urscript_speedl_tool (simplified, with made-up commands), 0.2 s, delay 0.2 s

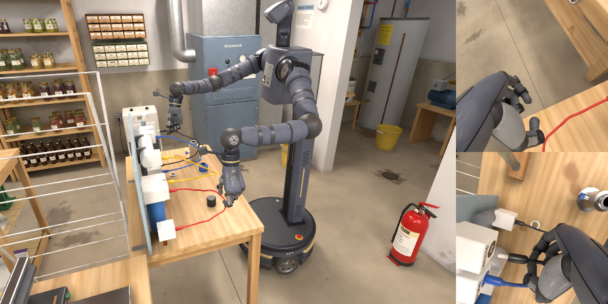R -301 517 1243, -10 52 -85, -8 84 53, 0, tips 18 39 106, 19 54 108, 6 45 63, -10 43 56, -22 42 51. L -25 584 788, -28 91 29, -35 -38 85, 13, tips 17 -27 107, 17 -67 108, 7 -43 74, -10 -40 66, -22 -39 59. Base. Camera 766, 0 45 89, 100 1 0

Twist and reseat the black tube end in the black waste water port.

right: speedl(in_tool([0.001, -0.003, -0.006, -0.04, -0.07, 0.14]), a=5)
right: rq_move(255)
right: set_thumb([0.000, 0.000, 0.000])
right: set_index([0.000, 0.000, 0.000])
right: set_middle([0.000, 0.000, 0.000])
right: set_ring([0.000, 0.000, 0.000])
right: set_little([0.000, 0.000, 0.000])
left: speedl(in_tool([0.000, 0.000, 0.000, 0.00, 0.00, 0.00]), a=5)
left: rq_move(221)
left: set_thumb([0.000, 0.000, 0.000])
left: set_index([0.000, 0.000, 0.000])
left: set_middle([0.000, 0.000, 0.000])
left: set_ring([0.000, 0.000, 0.000])
left: set_little([0.000, 0.000, 0.000])
set_base([0.000, 0.000, 0.00])
